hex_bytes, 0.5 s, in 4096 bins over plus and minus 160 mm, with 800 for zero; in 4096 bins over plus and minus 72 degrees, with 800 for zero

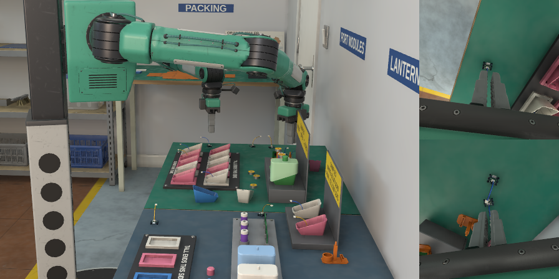R 287 511 1841, 0 100 1, 77 0 64, 6. L 11 513 1990, 0 100 0, 14 0 -99, 7. Base. Camera 1382, 0 27 96, 100 -1 0

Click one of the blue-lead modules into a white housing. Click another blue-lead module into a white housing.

7F57F6801800800800EDC8088157FE800800800EC9800800800
